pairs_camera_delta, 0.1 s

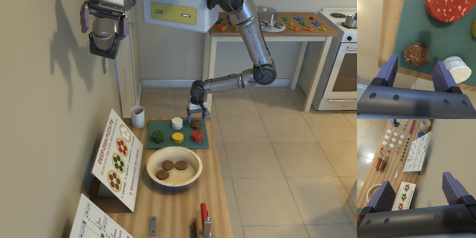R -202 -243 852, 4 99 -15, -85 -5 -53, 94. L 95 -7 1642, -1 80 60, -98 12 -18, 69. Base. Camera 1044, 1 -80 -60

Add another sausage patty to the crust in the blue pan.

R: position x=+0 y=+0 z=+0 | L: position x=+0 y=+15 z=+13 grip=-4 | base forward=+0 left=+0 turn_left=+0.0
